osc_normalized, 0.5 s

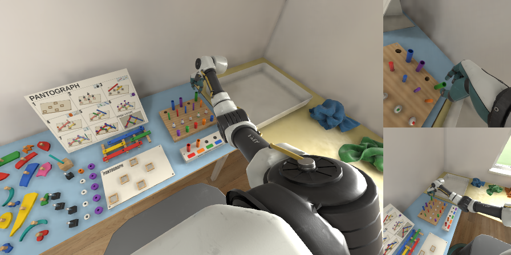R 637 -391 125, -1 1 -100, 97 23 -1, 14, tips 15 26 124, 15 67 125, 6 44 74, -10 40 66, -21 39 60. Base. Head -29 54. Camera 71 -40 702, 50 -28 -82, -48 -88 1

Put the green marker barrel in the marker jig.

[0.090, -0.050, -0.074, -0.001, -0.007, -0.079, 0.71, 0.000, 0.000, 0.000, 0.000, 0.000, 0.000, 0.000, 0.000, 0.000, 0.000, 0.000, 0.000, 0.000, 0.000, 0.000, 0.000, 0.000, 0.000, 0.000, 0.000]
